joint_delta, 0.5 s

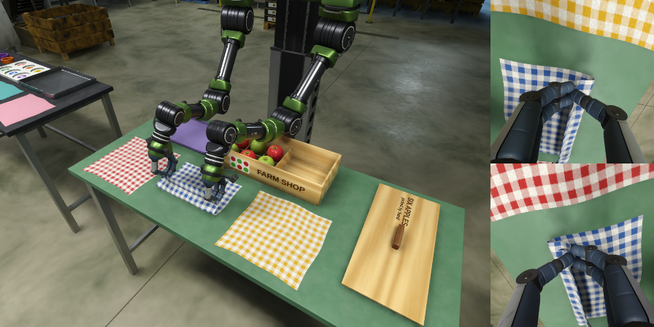R joints -9 35 80 -11 -77 -164, 717 -138 52, -2 0 -100, -99 14 2, 0, tips 0 -5 141, 12 7 144, -12 8 144. L joints -13 37 77 -12 -77 -162, 720 97 53, -2 0 -100, 99 10 -2, 0, tips 0 4 141, 12 -5 144, -12 -6 144. Torso joints 559. Base. Camera 1244 546 772, -65 -41 -64, -53 85 0

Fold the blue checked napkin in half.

R500504504500493498500t500515492i500487494m500487494 L500504504500493498500t500486492i500513494m500513494 T550 B500500500
